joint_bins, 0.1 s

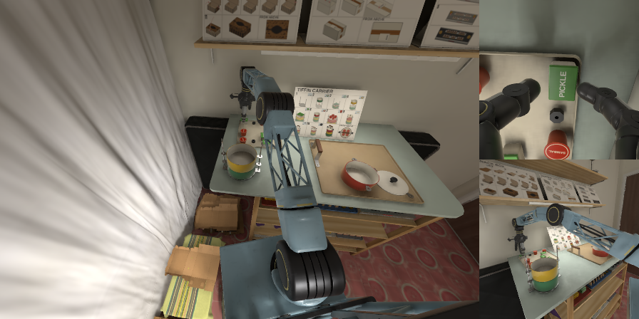R joints 4 62 7 39 -3 80 16, 976 -15 64, -1 5 -100, 96 -28 -3, 44, tips 0 -35 176, 30 113 167, 0 32 178, -30 113 166. Torso joints 471. Base. Camera 16 191 696, 66 -12 -74, -18 -98 0

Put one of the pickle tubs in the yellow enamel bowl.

128 128 128 128 128 128 128 73 128 128 128 128 128 128 128 128 128 128 129 127 128 128 128 128
